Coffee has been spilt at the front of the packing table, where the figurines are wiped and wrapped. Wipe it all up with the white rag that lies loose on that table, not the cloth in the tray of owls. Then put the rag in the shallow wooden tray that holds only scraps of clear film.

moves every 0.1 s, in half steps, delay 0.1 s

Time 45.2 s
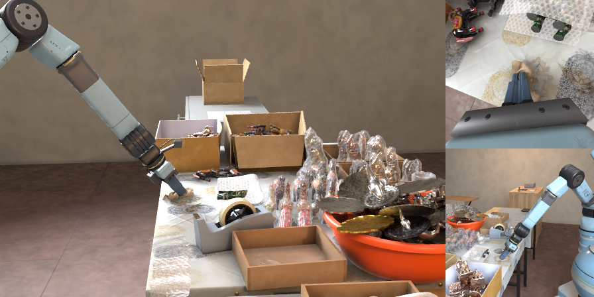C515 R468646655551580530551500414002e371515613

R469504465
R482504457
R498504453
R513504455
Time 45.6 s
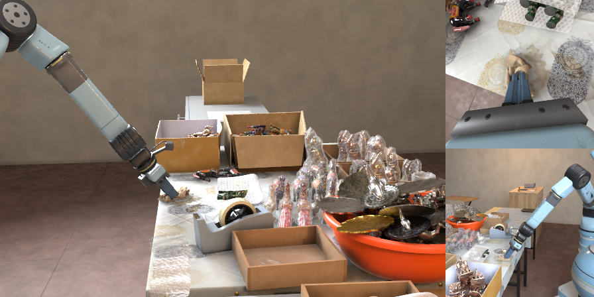C515 R463646648551580531551500414002e362515616

R529504464e524506494
R540504476
R541504499
R539504516
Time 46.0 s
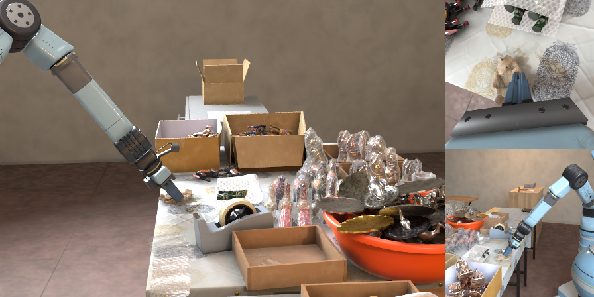C515 R469646642551580531551500414002e366515615

R525504532
R505502539
R483504538
R465504531
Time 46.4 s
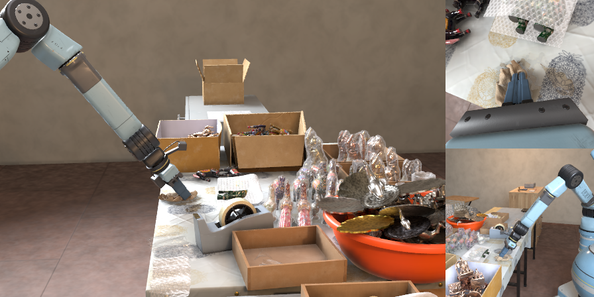C515 R473646648551580530551500414002e372515612

R456504514
R454504497
R460504478
R468504469
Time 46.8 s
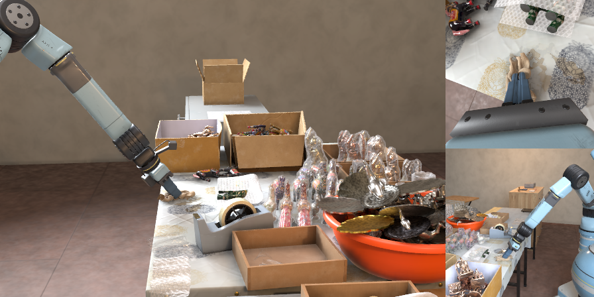C515 R465646650551580531551500414002e364515616

R481504476
hold
hold
hold
